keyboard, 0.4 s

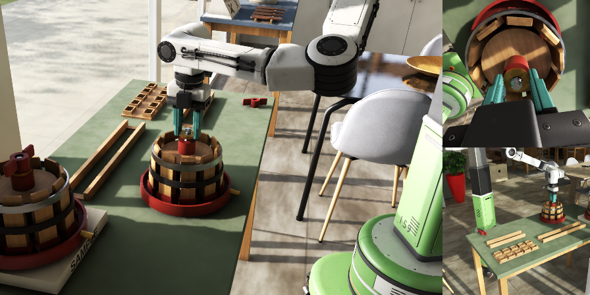R -49 514 1051, 0 100 0, -96 0 27, 38. Base. Camera 692, 3 47 88, 100 -7 0

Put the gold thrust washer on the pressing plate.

> f8 x38
